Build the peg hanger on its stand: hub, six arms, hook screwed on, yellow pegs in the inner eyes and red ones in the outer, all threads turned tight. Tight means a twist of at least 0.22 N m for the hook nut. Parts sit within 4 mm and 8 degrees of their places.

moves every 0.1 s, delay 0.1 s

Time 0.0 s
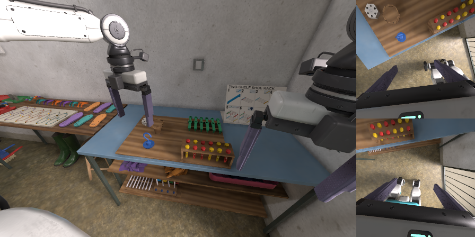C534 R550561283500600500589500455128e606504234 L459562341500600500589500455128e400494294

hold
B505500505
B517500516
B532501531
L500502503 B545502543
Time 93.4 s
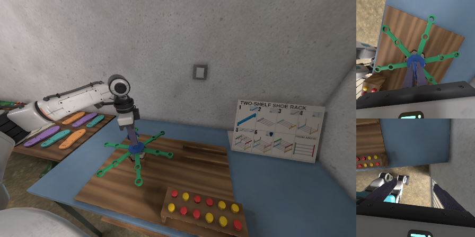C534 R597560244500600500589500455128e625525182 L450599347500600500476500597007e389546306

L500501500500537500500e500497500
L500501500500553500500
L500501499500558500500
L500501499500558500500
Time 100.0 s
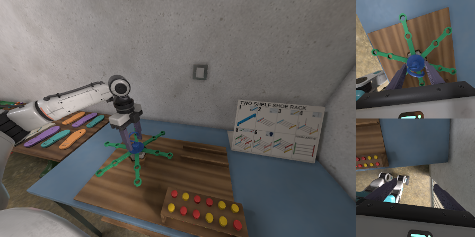C534 R597561244500600500589500455128e625525182 L450599347500600500513501599062e389546306

L500500500500466500500
hold
hold
hold
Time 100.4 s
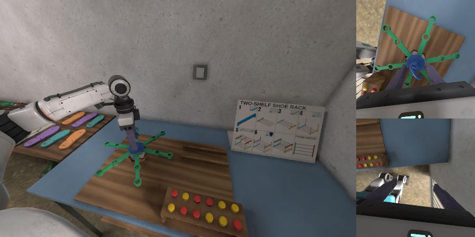C534 R597561244500600500589500455128e625525182 L450599347500600499473501596062e389546306

L500500500500500500460
L500500500500500500460
L500500500500500500460
hold
L500500500500500500460
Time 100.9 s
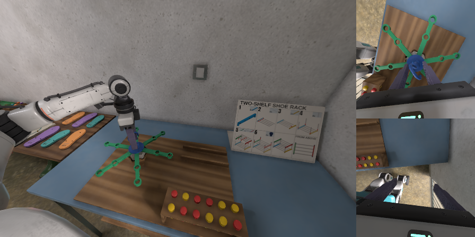C534 R597561244500600500589500455128e625525182 L450599347500600499473501596028e389546306

L500500500500500500472
hold
hold
hold
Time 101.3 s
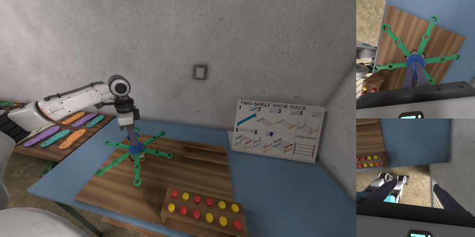C534 R597561244500600500589500455128e625525182 L450599347500600500473500596007e389546306

L500501500500500500500
L500501500500513500500
L500501500500535500500
L500501499500550500500
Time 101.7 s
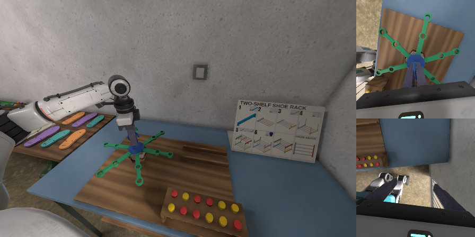C534 R597561244500600500589500455128e625525182 L450599347500600500497500600007e389546306

L500501499500555500500e500498500
L500501499500556500500
L500501499499556500500
L500501499499556500500
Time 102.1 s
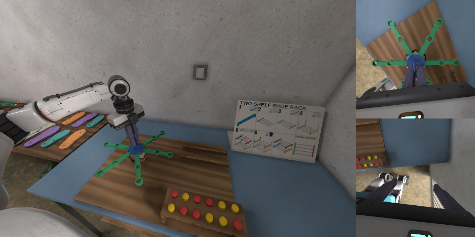C534 R597561244500600500589500455128e625525182 L450599347500600500573500569007e389546305

L500501499499556500500
L500501499500556500500e501497501
L499501499500556500500
L499501499499556500500
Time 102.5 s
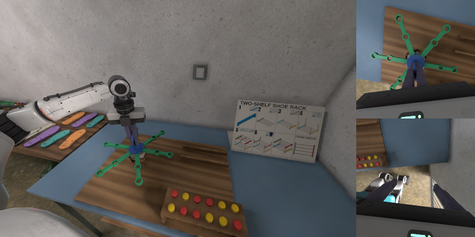C534 R597561244500600500589500455128e625525182 L450599347500600500600500491007e389545305

L499501499499556501500
L500501499500556501500
L499501499500556500500
L499501499500549500500
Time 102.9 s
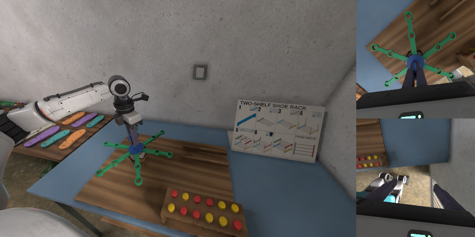C534 R597561244500600500589500455128e625525182 L450599347500600500559500419007e389546305

L499501499500538501500
L499501499499528501500
L499501499499519501500
L499501499499513501500e499496500
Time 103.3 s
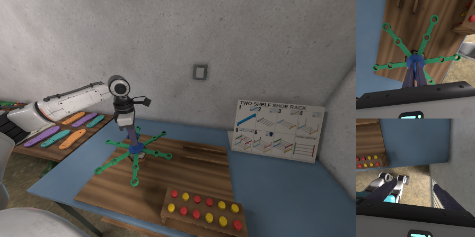C534 R597561244500600500589500455128e625525182 L450599347500600500519500402007e389546305

L499501499500510501500
L499501499500507500500
hold
hold
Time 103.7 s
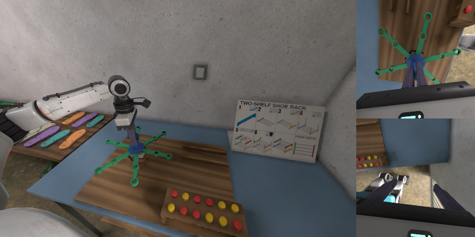C534 R597561244500600500589500455128e625525182 L450599347500600500510500400007e389545305

L499501499499498501500
L499501499499494501500
L499501499500493500500
L499501499500495500500
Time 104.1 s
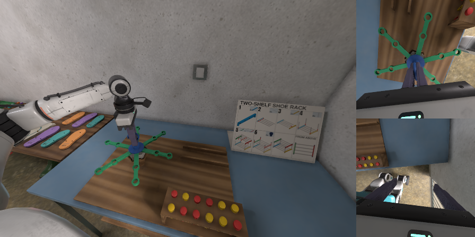C534 R597561244500600500589500455128e625525182 L450599347500600500516500401007e389545305

hold
hold
L500501499499498500500
hold
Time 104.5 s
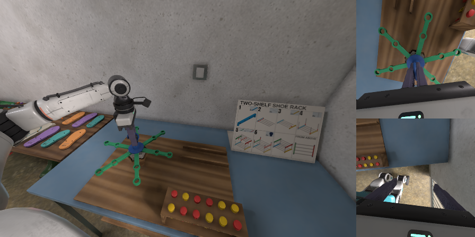C534 R597561244500600500589500455128e625525182 L450599347500600500518500402007e389545305

L500501499500498500500
hold
hold
L500501499499498500500
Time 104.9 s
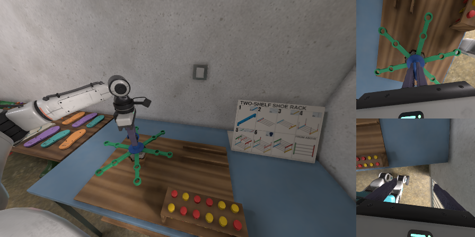C534 R597561244500600500589500455128e625525182 L450599347500600500518500402007e389545305

hold
hold
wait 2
L499501499500498500529
hold
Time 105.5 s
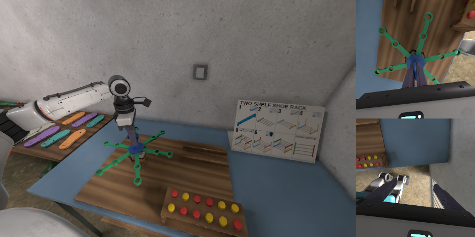C534 R597561244500600500589500455128e625525182 L450599347500600500519500402007e389545305

hold
hold
hold
hold
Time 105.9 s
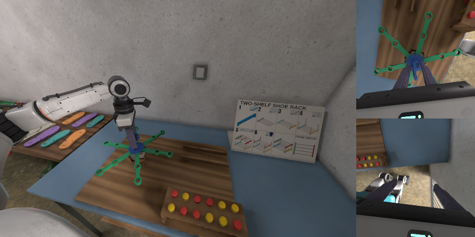C534 R597561244500600500589500455128e625525182 L450600347500600500520500402036e389545305

L501492500500500500500
L501478500
L500464501
L500455500
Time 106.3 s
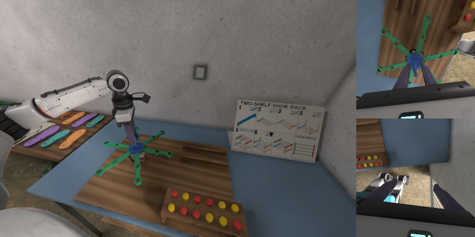C534 R597561244500600500589500455128e625525182 L450591347500600500520500402036e390544306

L503459496500499500500
L509472489500498500500
Re500500501 L519487476499496501500e506491505
L530498461499493501500e507493506
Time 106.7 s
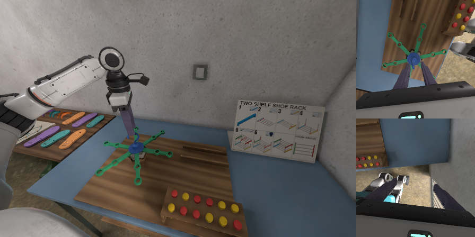C534 R597561244500600500589500455128e625525182 L454578341500600500523500403036e393540309

L538506451500491500500e512497509
L541510446500491500500e517499513
L542513446499492499500e525500517
L542515446499492499500e530493518
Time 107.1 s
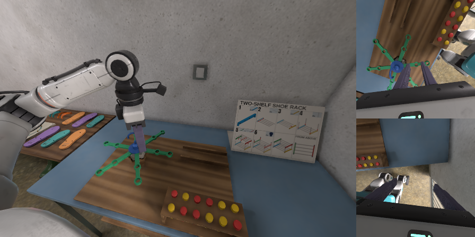C534 R597561244500600500589500455128e625526182 L471582319499600501536501407036e401539315

L541519446499491499500e536491519
L540523448499491499500
L536530453498491499500
L530537461498492499500
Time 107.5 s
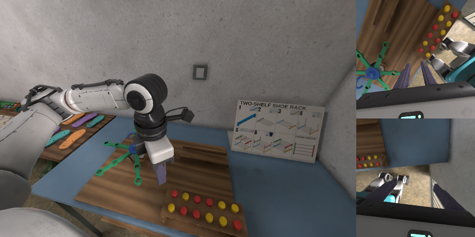C534 R597561244500600500589500455128e625525182 L488591297499600501548501412036e420538323

L521536473499494499500
L511529486499496499500
L504520495
L500512499
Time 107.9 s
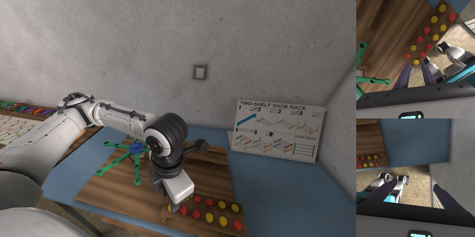C534 R597561244500600500589500455128e625525182 L493604289499600500554500416036e429544326

L500506500
hold
hold
hold
L500508500
